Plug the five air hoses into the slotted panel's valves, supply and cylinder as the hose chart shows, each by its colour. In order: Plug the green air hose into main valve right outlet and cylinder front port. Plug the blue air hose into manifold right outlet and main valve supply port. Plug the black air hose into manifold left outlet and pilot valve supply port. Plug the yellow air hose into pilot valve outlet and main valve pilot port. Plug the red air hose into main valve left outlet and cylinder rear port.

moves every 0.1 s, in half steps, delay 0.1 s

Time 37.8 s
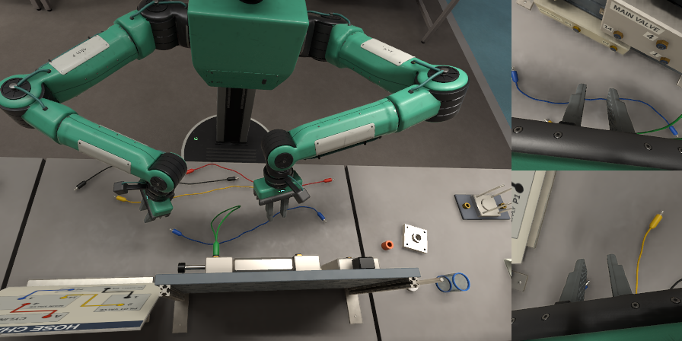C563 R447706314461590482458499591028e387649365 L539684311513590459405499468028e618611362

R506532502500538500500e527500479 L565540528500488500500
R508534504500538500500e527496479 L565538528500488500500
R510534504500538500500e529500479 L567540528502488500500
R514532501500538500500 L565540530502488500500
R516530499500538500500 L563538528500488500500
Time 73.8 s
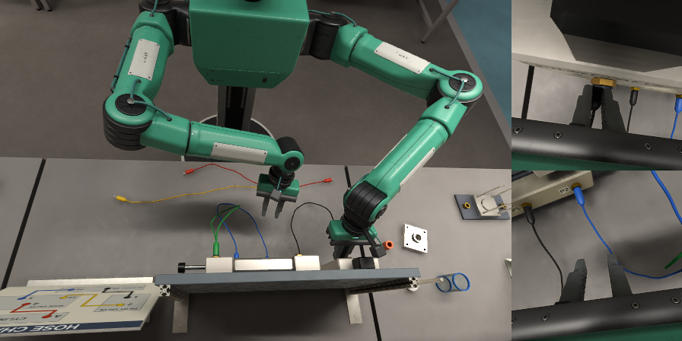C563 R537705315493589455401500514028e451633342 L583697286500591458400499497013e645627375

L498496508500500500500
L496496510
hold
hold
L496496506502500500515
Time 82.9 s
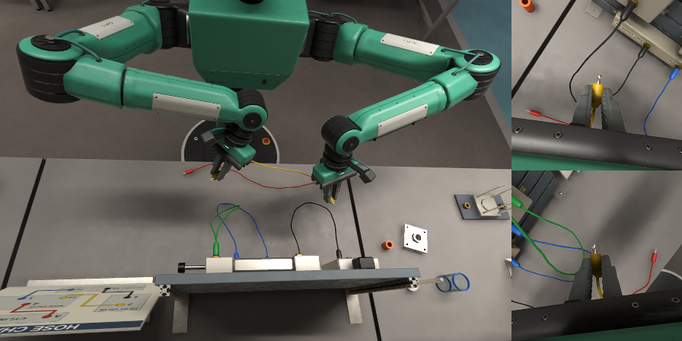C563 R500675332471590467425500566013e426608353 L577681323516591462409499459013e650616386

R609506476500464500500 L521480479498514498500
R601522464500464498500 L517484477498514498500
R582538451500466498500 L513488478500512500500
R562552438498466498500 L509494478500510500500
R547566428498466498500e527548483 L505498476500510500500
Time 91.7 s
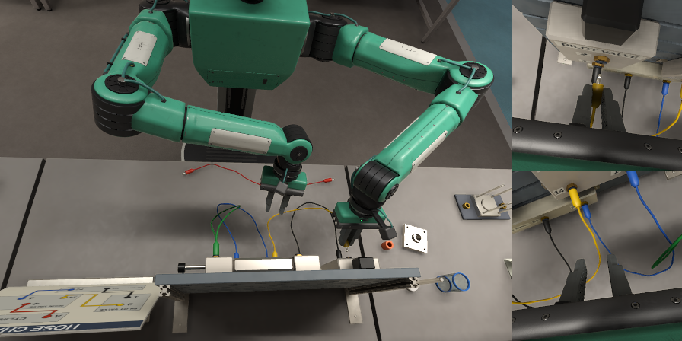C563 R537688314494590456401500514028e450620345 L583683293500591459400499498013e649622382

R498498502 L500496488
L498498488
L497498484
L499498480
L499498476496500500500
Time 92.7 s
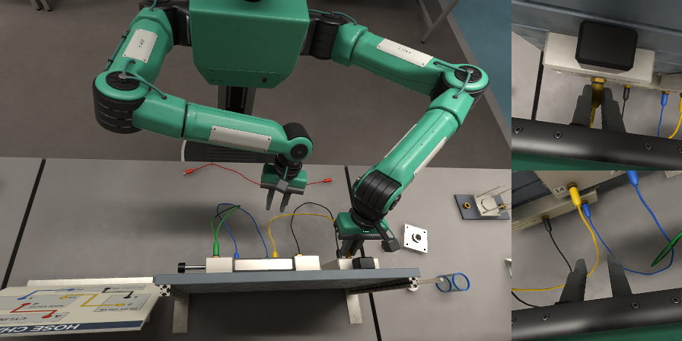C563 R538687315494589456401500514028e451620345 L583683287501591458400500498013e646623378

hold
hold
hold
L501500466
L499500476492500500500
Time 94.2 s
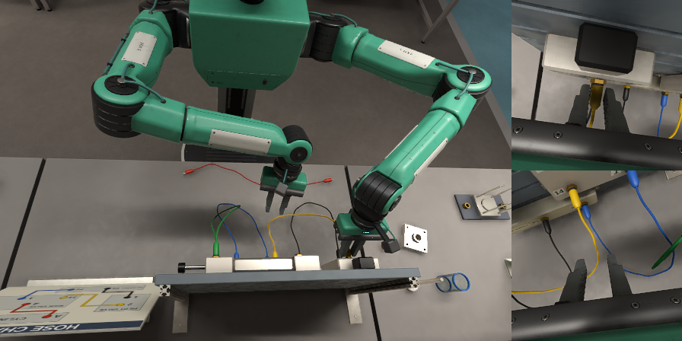C563 R537688314494590456401500514028e450620345 L583683287501591458400500498027e646622378

R483492521500504500500 L497482520500494500500
R471488535500510500500 L499472536500484500500
R464484549500516500500e480480507 L502466552500472500500
R458486556500518500500e480482507 L502476560500464500500
R458494554500520500500e484484507 L504494562500462500500
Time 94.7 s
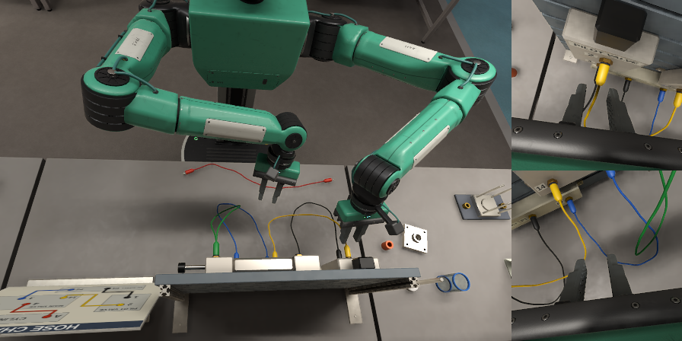C563 R531685323490590457403500523028e447617346 L583677296507591459402499482028e648619382

R456504550500522500500e484492505 L506512558500462500500
R456510546500522500500 L508524554500460500500
R454514544502522500500 L510530554500460500500
R454518544502522500500 L508530556502460500500
R454520544500522500500 L508530556502462500500e498502496
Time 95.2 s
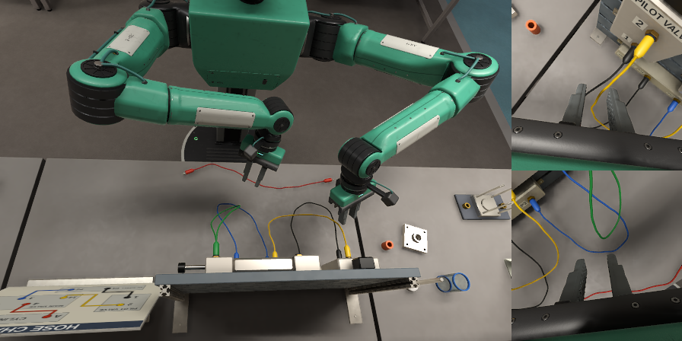C563 R520688335482590460409500542028e442614347 L586683311521591464415499448028e650618385

R453522542500522500500 L508530554500460498500e496500494
R451524540502522500500 L508530554500460498500e498504494
R451526538502522500500 L508532554500460500500e498508494
R451526538500520500500 L508532556500460500500
R453526538500520500500 L508530556500460500500
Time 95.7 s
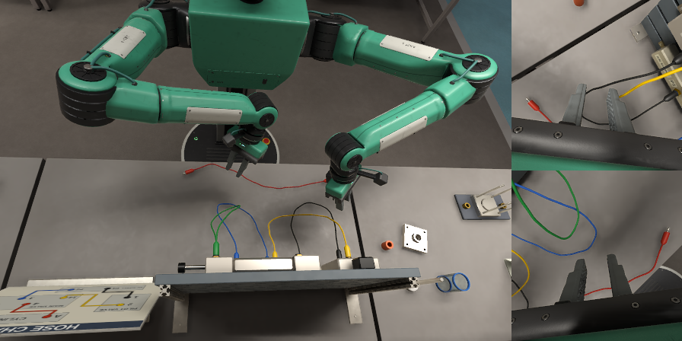C563 R508694346474590465419500559028e436616347 L589691325533591475439500420028e650619384

R451526538500522500500 L506530556500462500500
R451526536500522502500 L506532556500462500500
R451526532502522500500 L508532556502460500500
R449528528502522500500 L508530556502460500500
R447528524500522500500 L506530556500460498500e498510494
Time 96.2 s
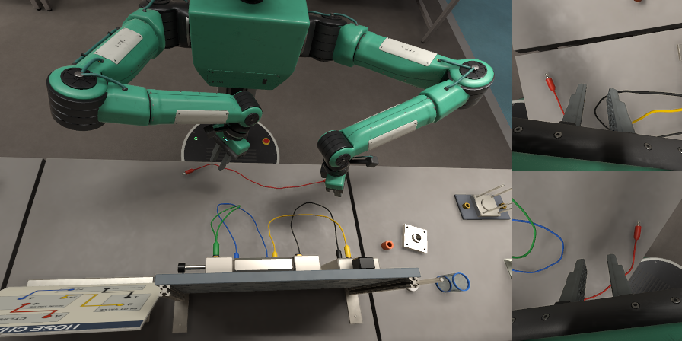C563 R495702355468590471433500574028e430620347 L592700340540591489472500404028e651623384

R447530520500522500500 L506532556500460498500
R447530518500520500500 L504532554500460500500
R447530518500520500500 L506534556500462500500
R449532520500520500500 L506536554500464500500
R453536524500520500500e466522505 L504536550500466500500
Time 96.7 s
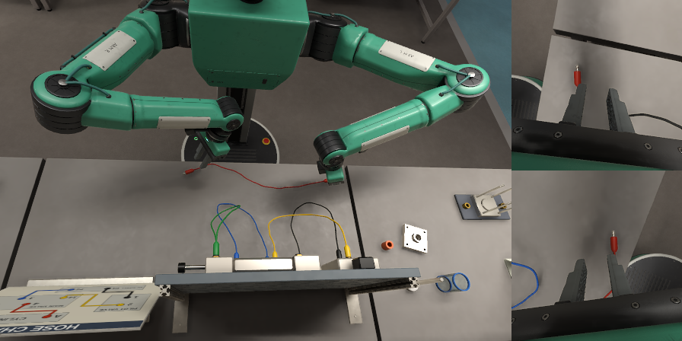C563 R481710360463590478449500586028e420626348 L594710354542591504509500400028e653627384

R465528521500512500500e478516505 L501528538500478500500
R477520517500506500500e484512503 L501520526500490500500
L501510514500496500500
R496502502
hold
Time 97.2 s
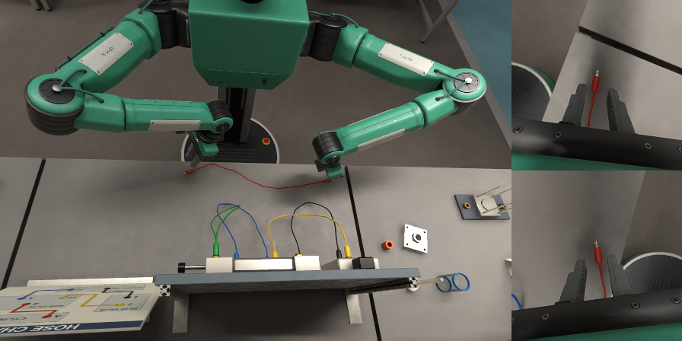C563 R474716364461590481456499590028e415630349 L595716362541591510523500403028e655631385

hold
hold
hold
R500498502
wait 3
R498506500 L500506502
R496514498 L504514502
R492524498 L506524502
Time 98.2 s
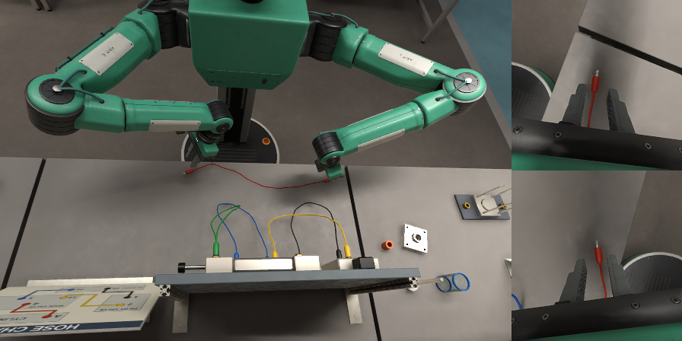C563 R474717364461590481456500590028e415631349 L595716362541591510523500403028e655632385

R490534498 L508534504
R490544496 L508542504e496516492
R490546496 L508546504500498500500
R492544498 L506542502
R496536500 L504536504e500532496
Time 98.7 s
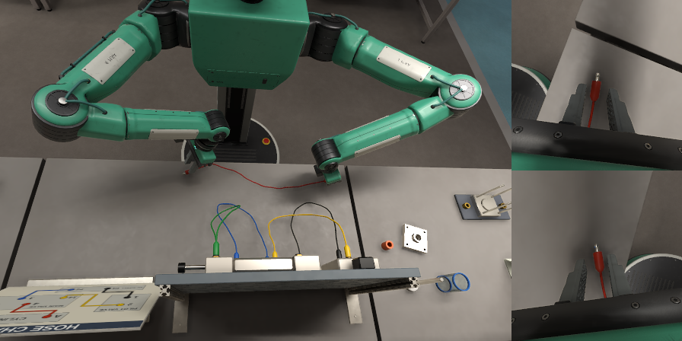C563 R472727363461590481456499590028e414637349 L598726362541591510524501403028e655636384

R498528502 L502528502e500536498
R500520502 L500520502e502528500
R500512502502500500500 L498510502e502516500
R498504502 L498504502
R498502502
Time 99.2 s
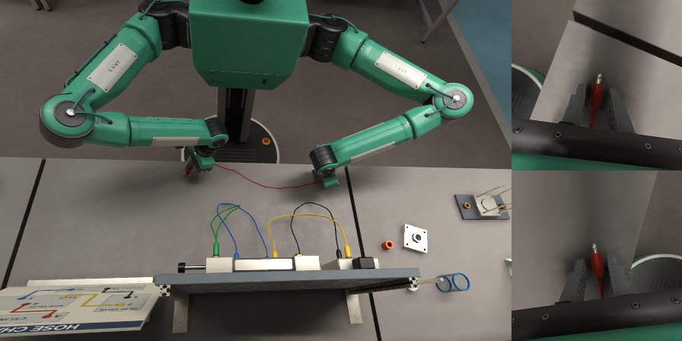C563 R472734362460590482456499590028e415642348 L598734362540591511524501403028e655643384

hold
hold
R498502502500500500472 L500502502500500500472
hold
hold
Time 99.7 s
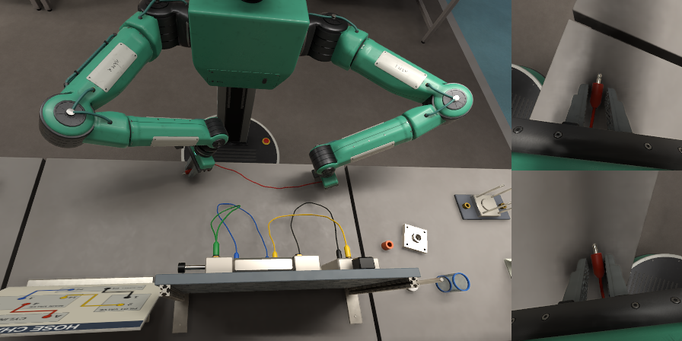C563 R472734362461590481456499590014e415642348 L598734362541591510524500403013e655643384

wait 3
R500496502 L498498502
R502486502502498500500 L496490502500502500500
R508464500500494500500 L492474500500506500500
R516438495500488502500 L488454496500512500500
R527422485502482504500 L486440491500522500500
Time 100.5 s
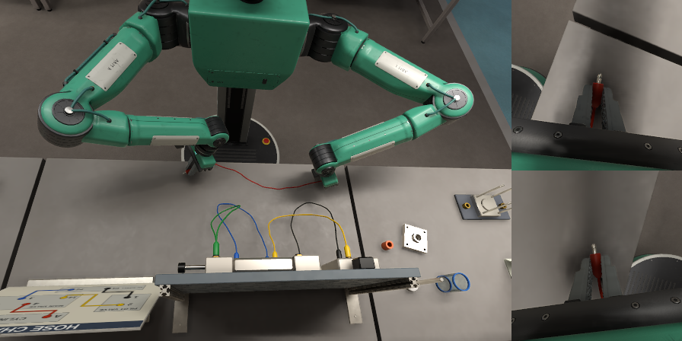C563 R473731362461590481454499589013e415640348 L597732362541591510522500402013e655642384

R535418473502478506500 L483432485500532500500
R541418467502476506500e528434503 L483432477500536500500e492458498
R545416468504474506500 L483432469500538500500
R549414472504474506500 L485434463500538498500
R551416474502474506500 L485436461500538500500
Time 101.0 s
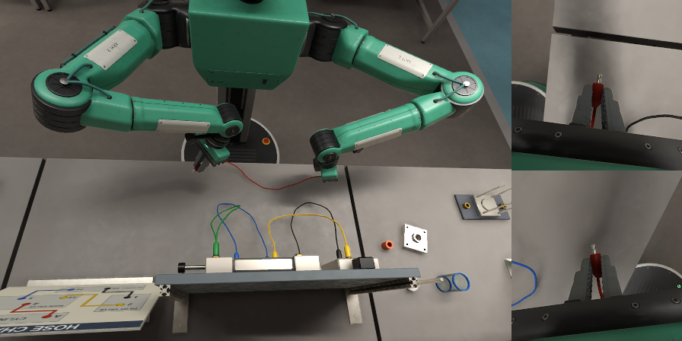C563 R483709355462589476437494577013e421624349 L593714356541591497493500400013e654632384

R557420474502474506500 L485436461500538500500
R563428474502474506500 L485438461500538500500
R571434473502474506500 L482436459498538500500
R575438473502474506500 L482438459498538500500e494468506
R575440469502474504500 L482440459500538500500
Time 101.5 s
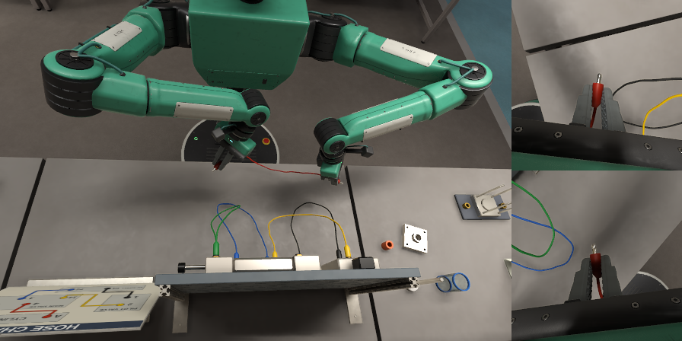C563 R500688347464588469420488559013e433612350 L589697345538591483458500409013e653624386

R573442463502474504500 L482438459500538500500
R568448451502472504500e548480504 L480438457500538500500
R564456438502472506500 L480438459500538500500
R549474426502474504500 L481440461498538500500
R531504421502476504500 L483442463498536500500
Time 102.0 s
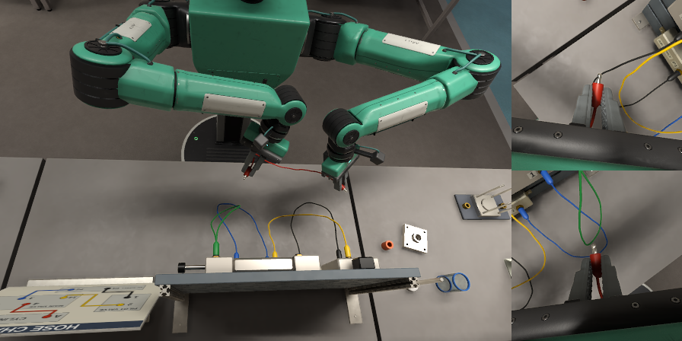C563 R519674334468587463409482537013e447606350 L585681333529591470429500430013e653618388

R515528417502476504500 L481442463500536500500
R505546416502474504500 L481440461500536500500
R499554416502472504500 L482442457498538500500e494484502
R497556416502472504500 L482448451498538500500
R497550418502476504500 L486464446500536500500
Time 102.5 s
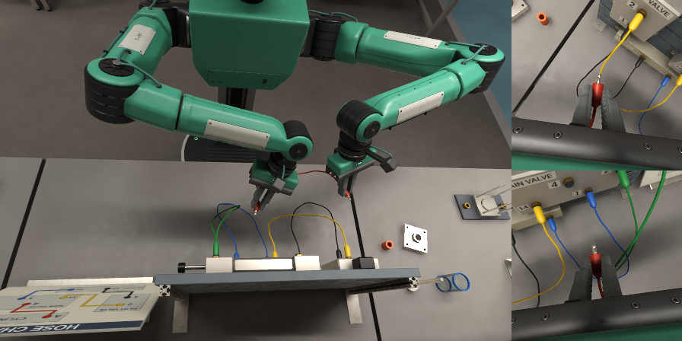C563 R524681311473587459404477514013e449614347 L580666322517591462409499458013e652614389

R499542422502480504500 L492486444500528500500
R500532436500484502500 L496500452498520500500
R498520458500490500500 L497506470498510498500
R497510480 L498502488
L496498498500502500500
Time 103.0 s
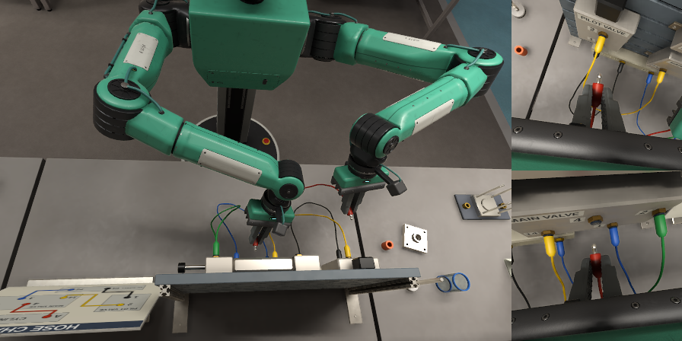C563 R524692292478587457403474497013e450622344 L578663308508591459402499480013e650615386

L498498502
hold
hold
hold
R492498500
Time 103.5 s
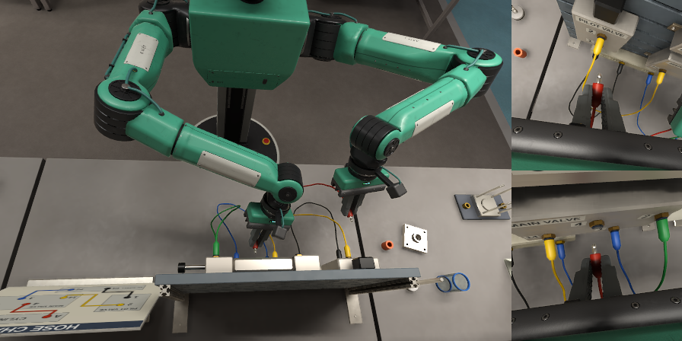C563 R524692292478587457403474497013e450622344 L578663308507591459402499481013e650615386

R488496496
R488494492
R492496488
R496498488
R498498488
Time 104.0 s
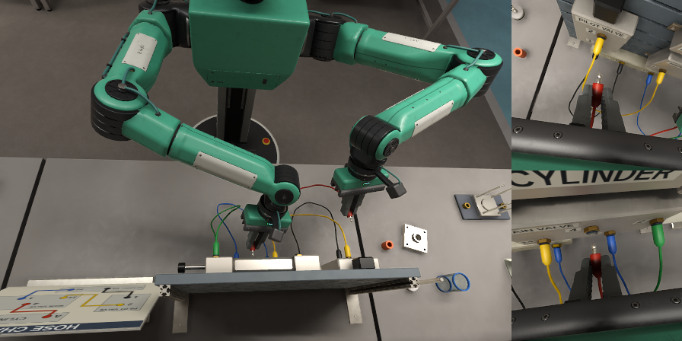C563 R522691290478587457403474497013e449623344 L578663308508591459402499481013e650615386

R500498488
R500498488
R499498484
R499498480
R499498474496500500500
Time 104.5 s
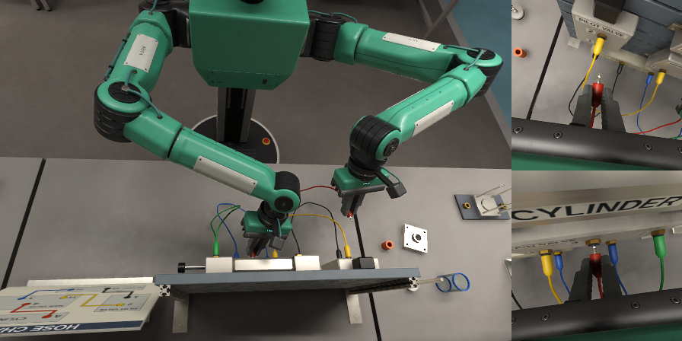C563 R522691286478588457403474497013e450623344 L578663308508591459402499481013e650615386

R499500470492498500500
R499500462490498498500
R498500458488496498500
R499500460488496498500
R498500456
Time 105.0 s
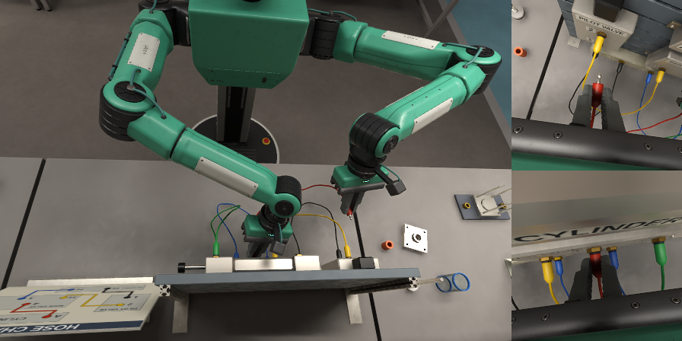C563 R522692284477587456404473497013e452625344 L578662309508591458402499481013e650615386

hold
hold
R499502462488498496500
R499500464
R499500474492498498500
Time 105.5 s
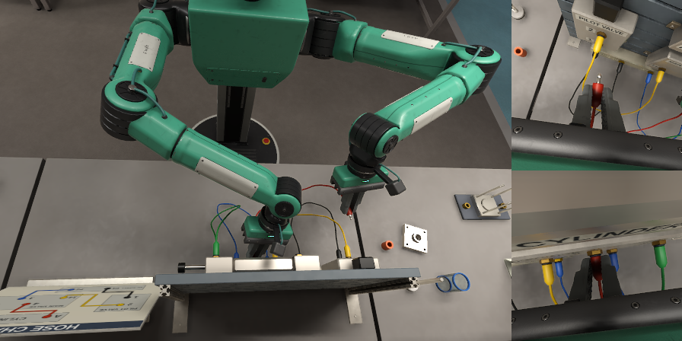C563 R522691283477587456404473497013e453625344 L578662309508591458402499481013e650615385

R497500486494500498500
R498500500498500498500
R498498510500502498500
R498498512
hold
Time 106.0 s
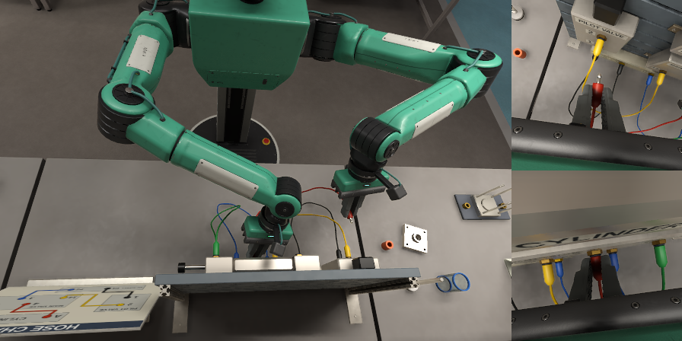C563 R522691283477587456404473498013e452624344 L578663307508591459402499481013e650615385

hold
R498498508502500500515
R498498506
R498492510
R501484518500502498500
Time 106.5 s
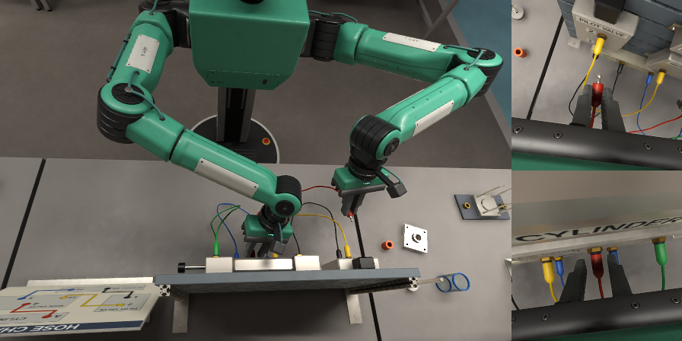C563 R522691284477587456404473497028e451624344 L578663308508591458402499481013e650615386

R503470534500502496500
R504458552500504494500
R498444568500506490500
R491434576499508486500 L496496502
R479430577499510486500 L488498500
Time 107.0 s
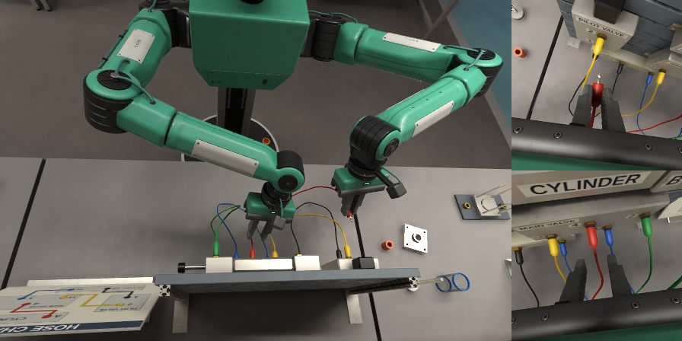C563 R523681296481588456402480501028e447618346 L578663308507591459402499481013e650615386

R469434577499510486500 L478500497
R459440576499510486500e435462524 L462502491500502500500
R446448570501510486500 L445504486500506500500
R440460558501510486500 L425504483498510500500e450488454
R437480540500508488500 L411506481498512500500e440488448
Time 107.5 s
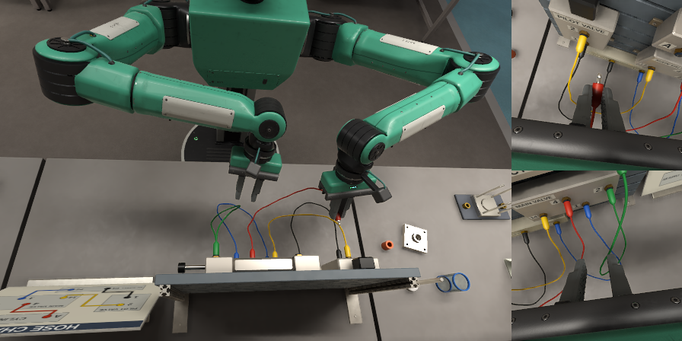C563 R514665316489590457401493510028e430607352 L569664305506591459401499484013e645614381

R441504516500506490500 L405508479500514500500e434492446
R448520496502506494500 L407508475500516500500
R462522491502504496500 L427508469498512500500
R476514497 L451508466498508500500
R488504502 L473506473500506500500
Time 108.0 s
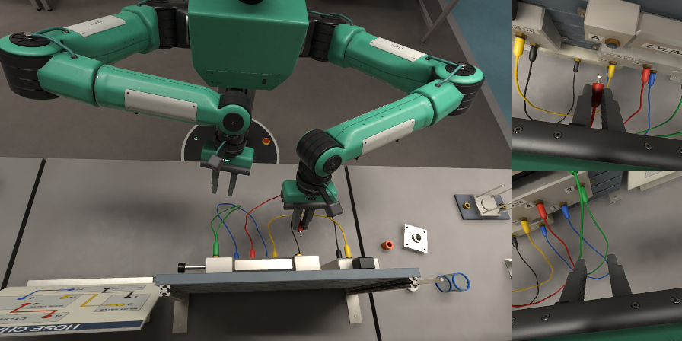C563 R501667318494590458401500515028e414610356 L546667298502591458400500495013e629612368

R496498502 L487504482
hold
L500500500
L500498502
hold
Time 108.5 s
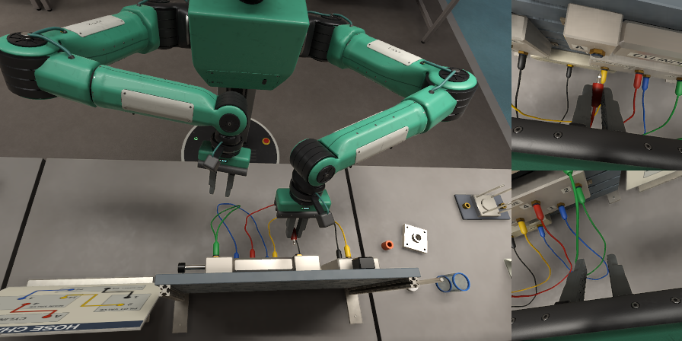C563 R500668318494590458401500515028e412611357 L544668295501591458400500497013e624613365

hold
hold
hold
L502498502
hold
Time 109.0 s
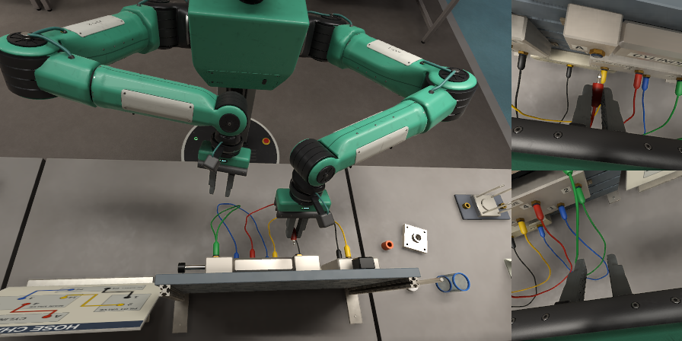C563 R500668318494590458401500515028e413611357 L544668295501591458400500497013e624613365

hold
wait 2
L502496502
L506496500
L508496494
L506498490
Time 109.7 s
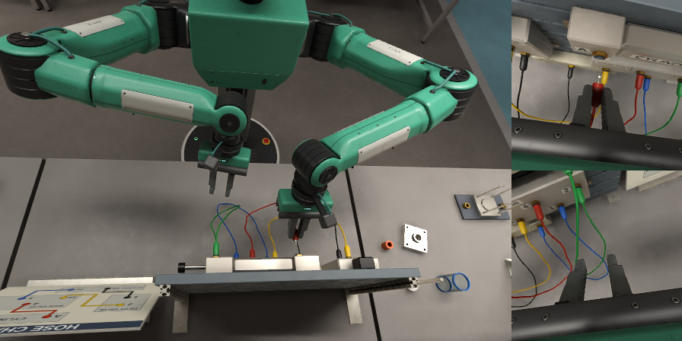C563 R500668318494590458401500515028e413611357 L545667294501591458400500497013e625613365

L502498488
L499498486
L500498488
L502498488
L501498484
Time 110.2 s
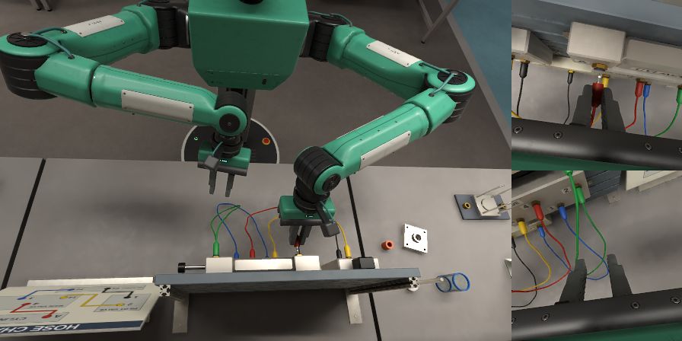C563 R500668317494590458401500515028e413611357 L545667290501591458400500497013e624614364

L501498480
L501498476498500500500
L501498472494500500500
L501498464488500500500
L502500458486500501500
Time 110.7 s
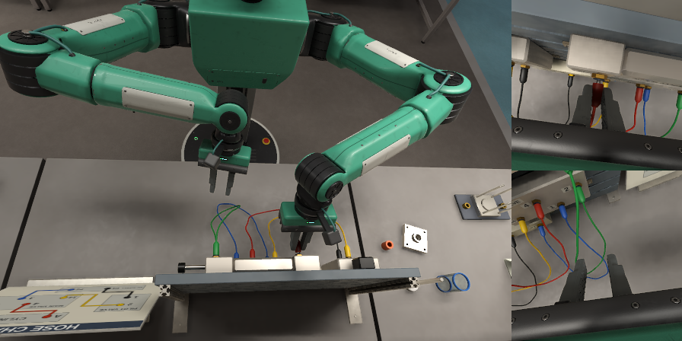C563 R500667318494590457401500515028e413611357 L546667287501591459400500497013e622615363

L503500462488500500500
L503500460
hold
hold
hold
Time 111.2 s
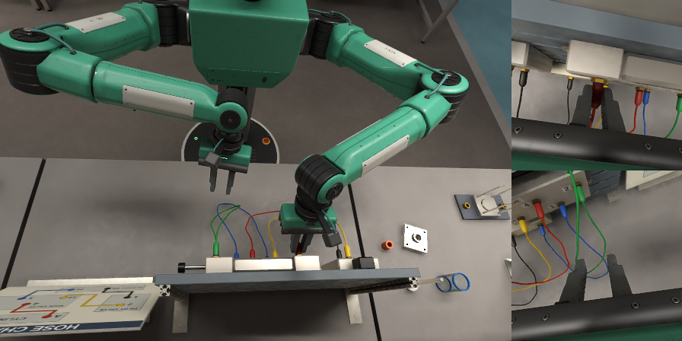C563 R500667319494590457401500515028e413611357 L546668286501591458400500497013e621616362

hold
L501498476490500500500
L500498488494500502500
L498498500498500502500e506492506
L498496510500500502500
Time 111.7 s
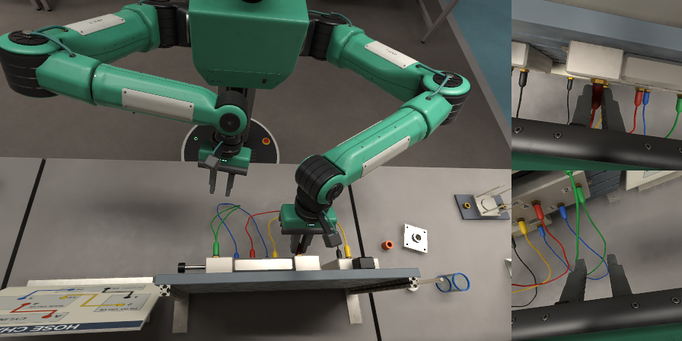C563 R500668317494590458401500515028e413611356 L546668286501591458400500497013e622615362

L496496512
hold
hold
R496494510498500500512 L496496508502500500527
R493492514 L498496506
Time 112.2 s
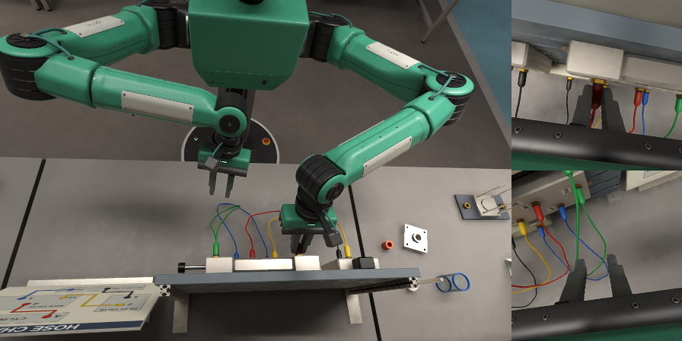C563 R500668317493590458401500515028e412610356 L546668286500591458400499497013e623614363

R487490520500500500500 L498490510
R483488527 L499486516
R479486531 L499478526
R475486537 L499468538
R477486535 L506462556
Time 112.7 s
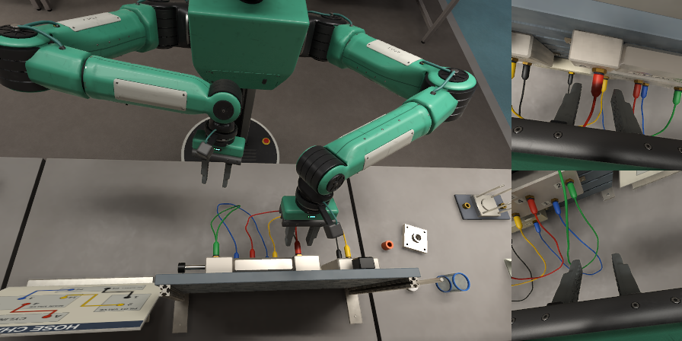C563 R496665324494590457401500515040e409609359 L546664290500591458400499497040e624613364

R481486531 L515462570
R487490522 L527466579
R493494514 L535472585
R496498508 L537478581e552490548
L533482571e542492543
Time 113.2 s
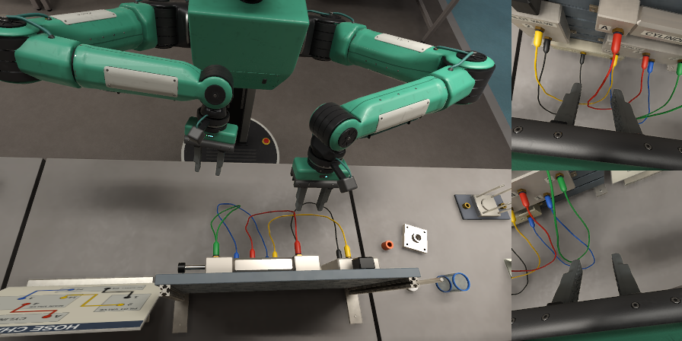C563 R492663330494590457401500515040e404608362 L552655310500591458400499497040e634608374

L524488553e531496531
L515492535
L507496518
hold
R500498502
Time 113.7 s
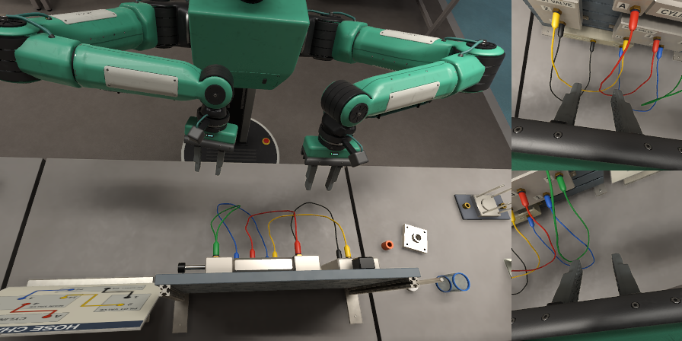C563 R492663330494590457401500515040e404608362 L557653320501591458400499497040e642607381

hold
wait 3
R498498504
hold
hold
R500498502
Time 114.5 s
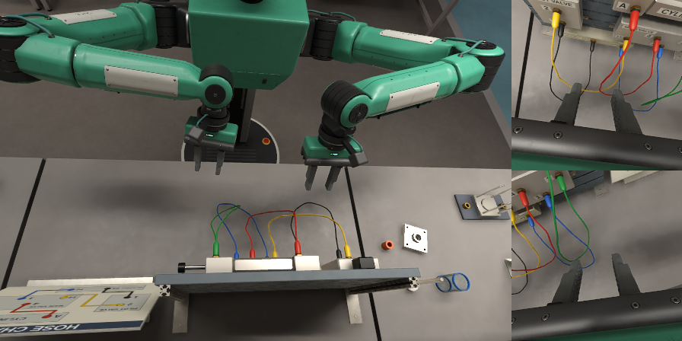C563 R492663330494590457401500515040e404608363 L557653320501591459400499497040e642607381

hold
hold
hold
hold
hold
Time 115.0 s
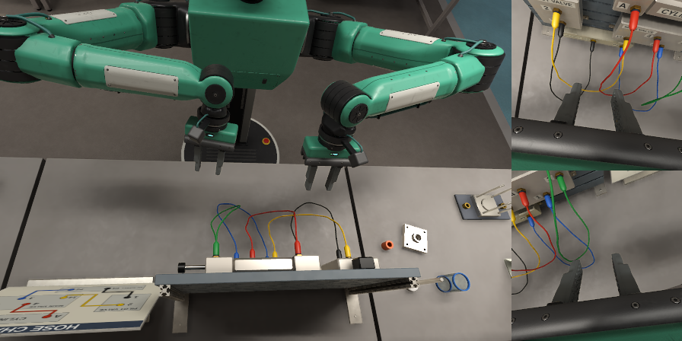C563 R492663330494590457401500515040e404608362 L557653320501591459400499497040e642607381

hold
hold
hold
hold
hold
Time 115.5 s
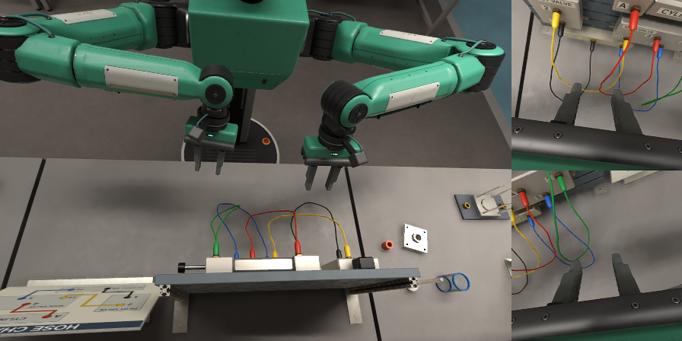C563 R492663330494590457401500515040e404608362 L557653320501591459400499497040e642607381

done
